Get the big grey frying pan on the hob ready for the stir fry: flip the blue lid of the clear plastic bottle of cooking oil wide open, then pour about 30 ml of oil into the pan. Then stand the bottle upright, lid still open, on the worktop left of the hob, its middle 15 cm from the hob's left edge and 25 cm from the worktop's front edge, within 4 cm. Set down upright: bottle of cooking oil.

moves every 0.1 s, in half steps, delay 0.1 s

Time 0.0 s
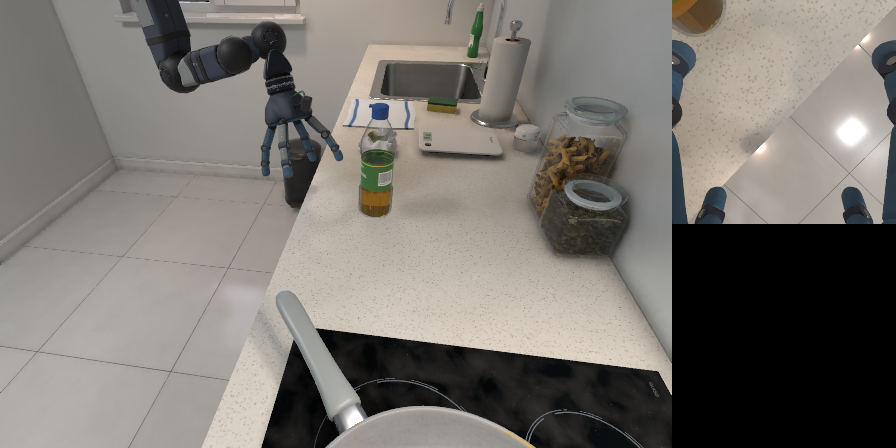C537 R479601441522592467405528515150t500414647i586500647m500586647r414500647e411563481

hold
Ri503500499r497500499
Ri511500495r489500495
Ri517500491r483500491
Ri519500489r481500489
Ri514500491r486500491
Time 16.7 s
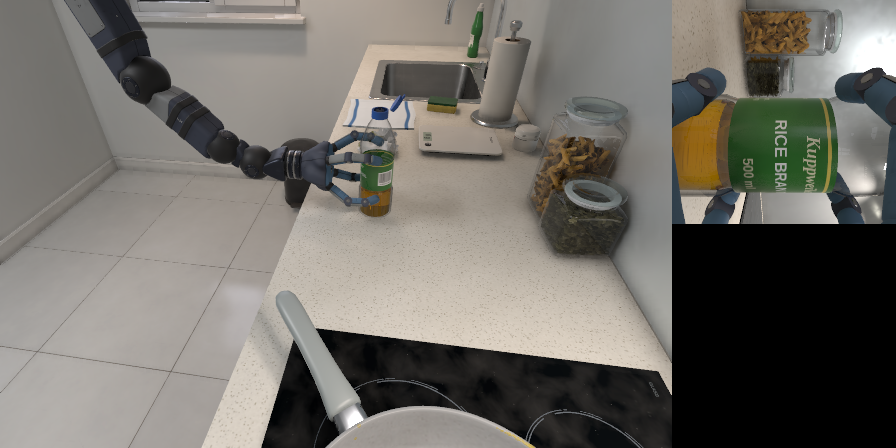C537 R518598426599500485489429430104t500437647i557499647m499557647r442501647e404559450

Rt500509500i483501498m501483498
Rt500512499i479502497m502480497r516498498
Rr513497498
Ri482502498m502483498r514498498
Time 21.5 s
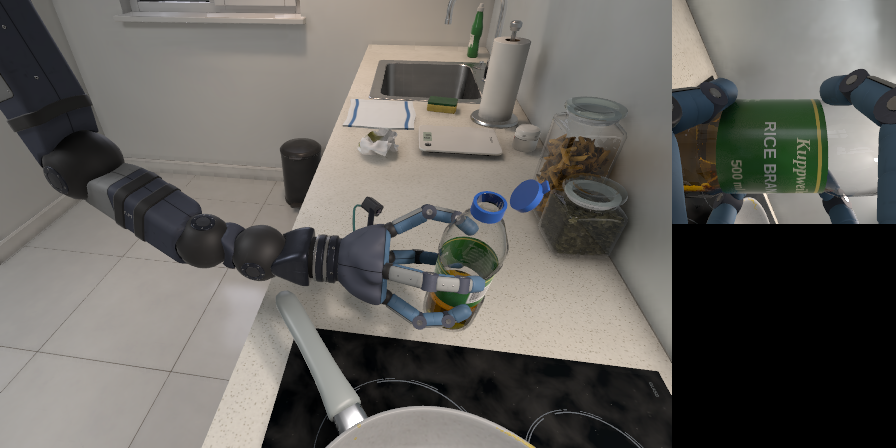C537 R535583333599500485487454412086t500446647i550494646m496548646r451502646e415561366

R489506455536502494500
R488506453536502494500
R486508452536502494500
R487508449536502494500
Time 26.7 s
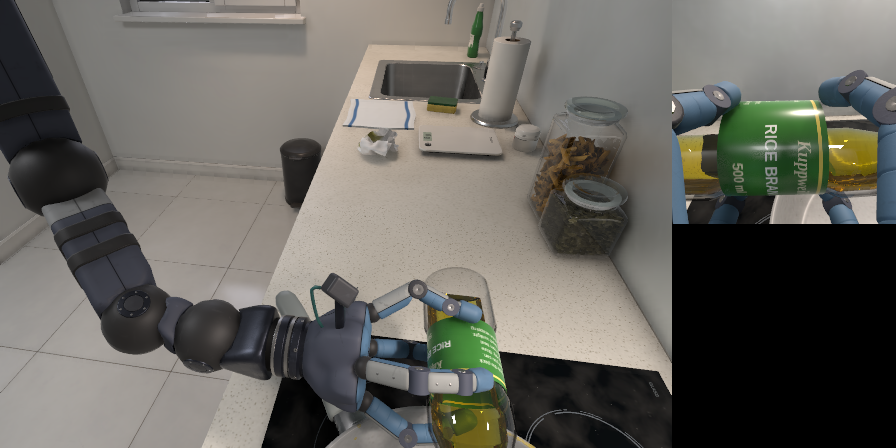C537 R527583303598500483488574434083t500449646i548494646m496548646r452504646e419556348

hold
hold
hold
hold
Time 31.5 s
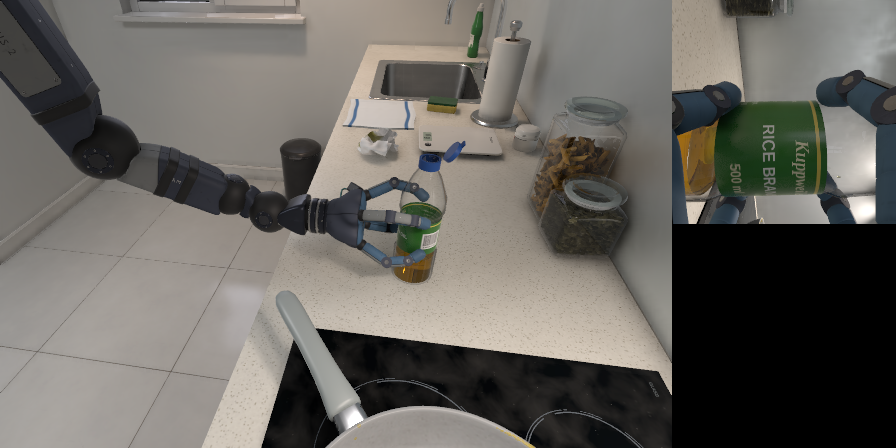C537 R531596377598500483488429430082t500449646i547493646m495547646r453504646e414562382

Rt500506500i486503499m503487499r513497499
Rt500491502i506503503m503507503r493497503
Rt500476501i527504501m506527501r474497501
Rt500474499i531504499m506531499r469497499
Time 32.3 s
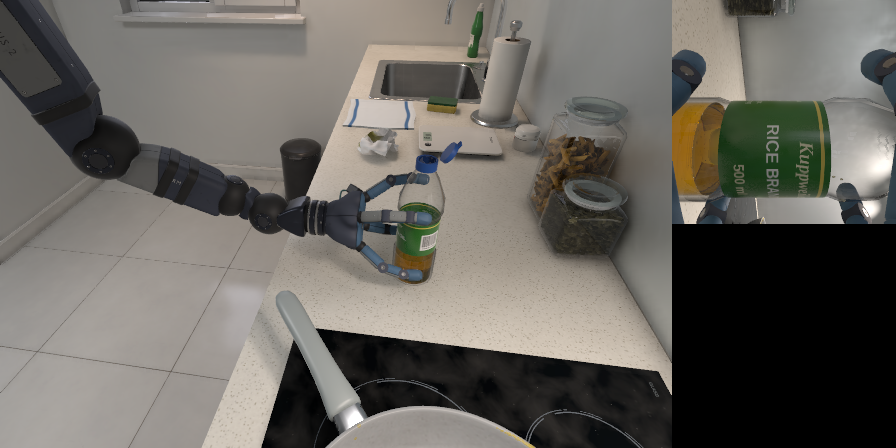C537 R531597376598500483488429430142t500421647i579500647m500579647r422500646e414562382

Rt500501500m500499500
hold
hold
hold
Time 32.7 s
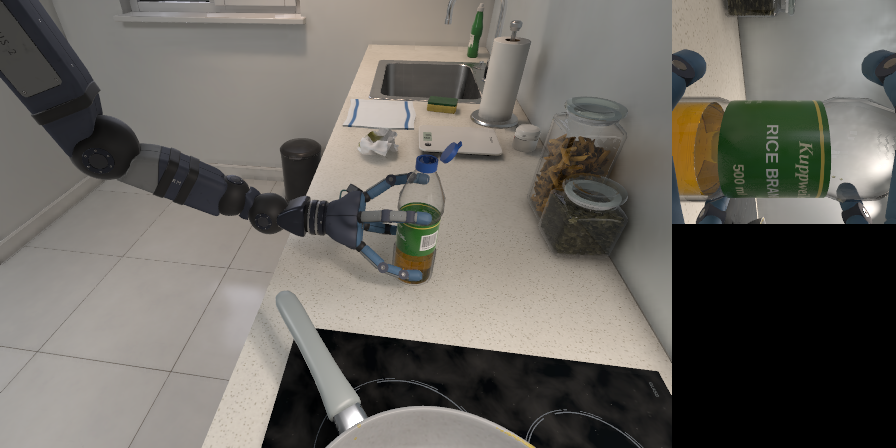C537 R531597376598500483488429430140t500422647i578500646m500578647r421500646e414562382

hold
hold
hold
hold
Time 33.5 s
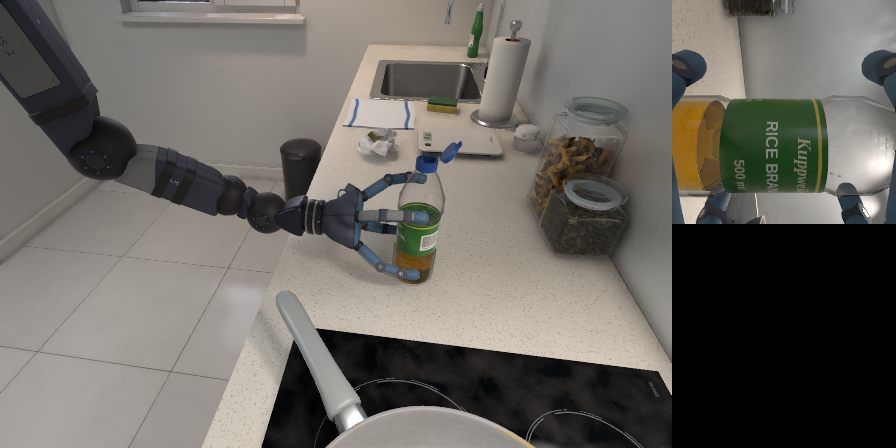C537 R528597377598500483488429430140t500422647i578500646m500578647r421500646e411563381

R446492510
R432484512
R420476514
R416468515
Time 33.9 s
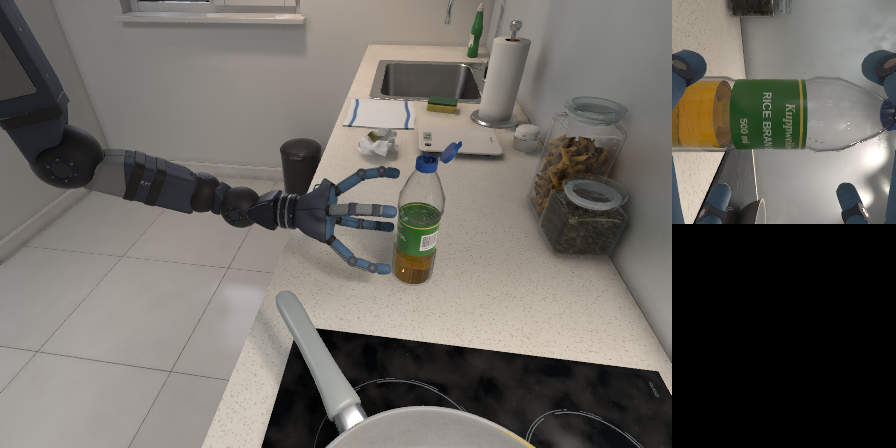C537 R515593379598500483488429430140t500422647i578500646m500578647r421500646e396565378

R423466513
R439466509
R466476507
R488490502
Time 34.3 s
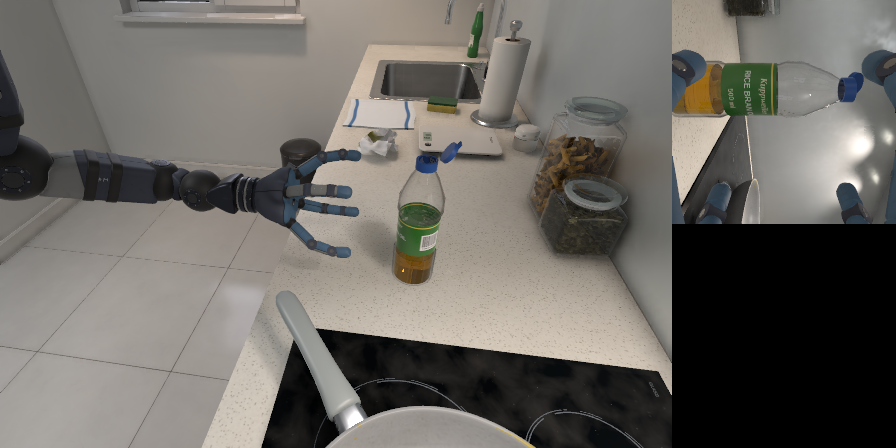C537 R501587382599500483488429430140t500422647i578500646m500578647r421500646e385564370

hold
hold
hold
hold
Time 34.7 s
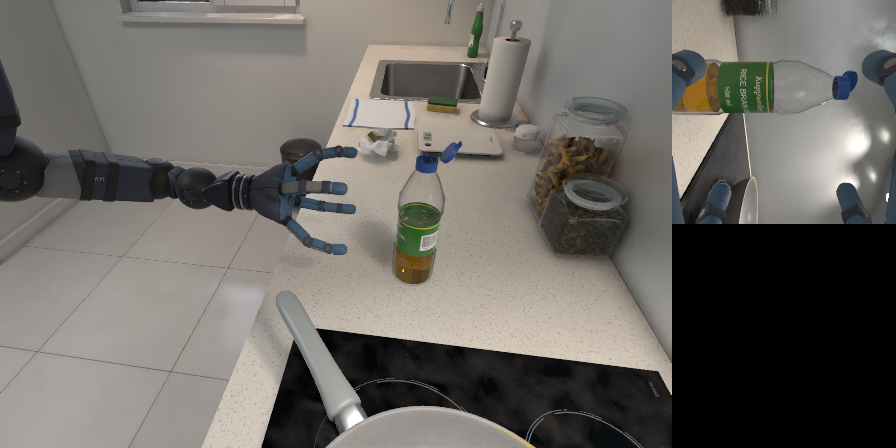C537 R501587382598500483488429430140t500422647i578500646m500578647r421500646e385564370

hold
hold
hold
hold
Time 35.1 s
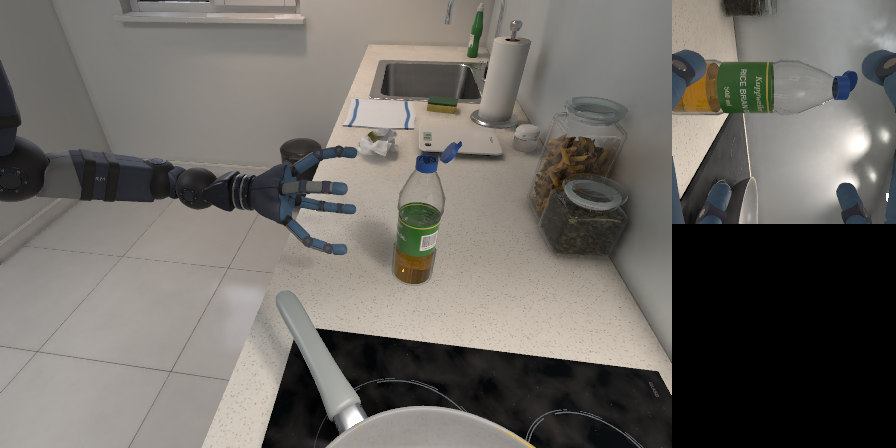C537 R501587382598500483488429430140t500422647i578500646m500578647r421500646e385564370

hold
hold
hold
hold
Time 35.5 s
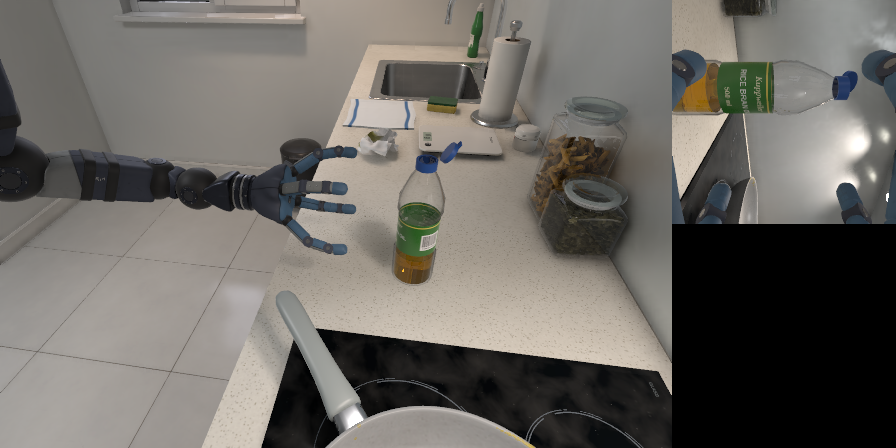C537 R501587382598500483488429430140t500422647i578500646m500578647r421500646e385564370

hold
hold
hold
hold
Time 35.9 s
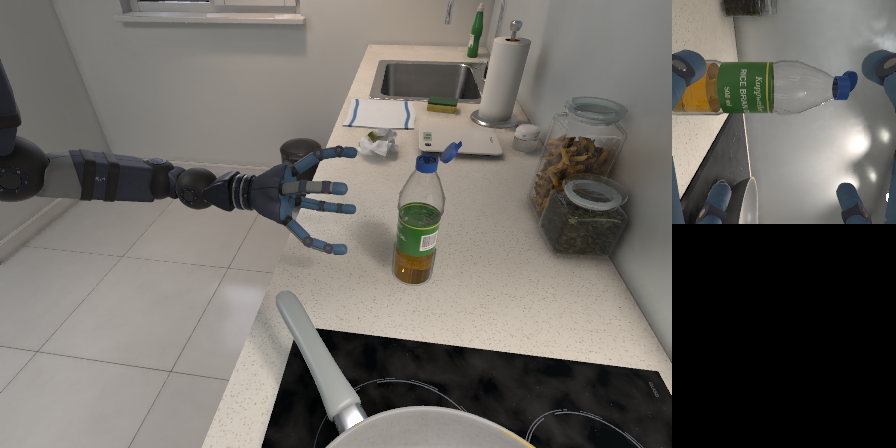C537 R501587382598500483488429430140t500422647i578500646m500578647r421500646e385564370

done
